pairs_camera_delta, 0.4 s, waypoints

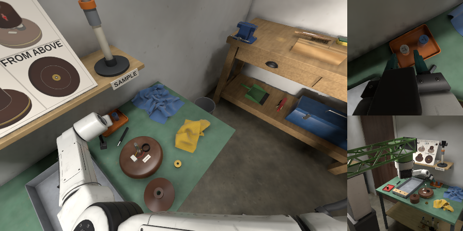R -343 39 667, -33 1 95, 86 -41 30, 46. Base. Head -40 53. Camera 632, 0 -60 -80

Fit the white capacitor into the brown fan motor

position x=-18 y=-1 z=+43 rotation rx=+0.1 ry=-0.2 rz=+0.0 | base forward=+0 left=+0 turn_left=+0.0
